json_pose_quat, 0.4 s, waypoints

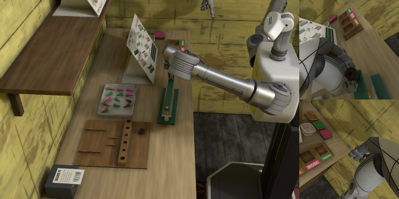R 347 -610 331, 0 0 -100, 42 -91 0, 104, tips 9 -10 133, 25 112 135, 7 113 135, -11 113 131. L 528 -223 126, 1 -1 -100, -15 99 -1, 26, tips 15 -29 134, 26 -71 136, 7 -71 135, -11 -47 60. Base. Camera 447 1370 1189, 10 -78 -61, -99 -12 0
{"right": {"position": [0.347, -0.610, 0.331], "rotation": [0.000, -0.976, -0.216, -0.001], "gripper": 0.104, "thumb": [0.009, -0.010, 0.133], "index": [0.025, 0.112, 0.135], "middle": [0.007, 0.113, 0.135], "ring": [-0.011, 0.113, 0.131]}, "left": {"position": [0.528, -0.223, 0.126], "rotation": [0.003, -0.074, 0.997, -0.004], "gripper": 0.026, "thumb": [0.015, -0.029, 0.134], "index": [0.026, -0.071, 0.136], "middle": [0.007, -0.071, 0.135], "ring": [-0.011, -0.047, 0.060]}, "base": [0.000, 0.000, 0.000]}

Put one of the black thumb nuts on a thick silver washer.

{"right": {"position": [0.347, -0.610, 0.332]}, "left": {"position": [0.528, -0.222, 0.125], "rotation": [0.000, -0.124, 0.992, 0.000], "gripper": 0.030, "thumb": [0.015, -0.027, 0.134], "index": [0.026, -0.073, 0.136], "middle": [0.007, -0.073, 0.136], "ring": [-0.011, -0.046, 0.061]}, "base": [0.000, 0.000, -0.001]}
